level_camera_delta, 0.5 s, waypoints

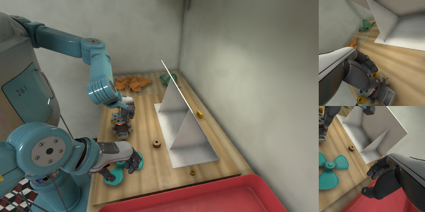R -99 381 221, 0 100 0, 82 0 57, 32, tips 15 23 124, 24 70 125, 6 70 126. L -130 434 495, 0 100 0, -22 0 -97, 15, tips 15 -32 124, 24 -62 125, 7 -61 125. Base. Camera 547, 0 60 80, 100 -1 0

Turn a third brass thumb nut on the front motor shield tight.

R500500500t500500500i500500500m500500500 L500501500499503501498t500501500i500507501m500500499 B500500500
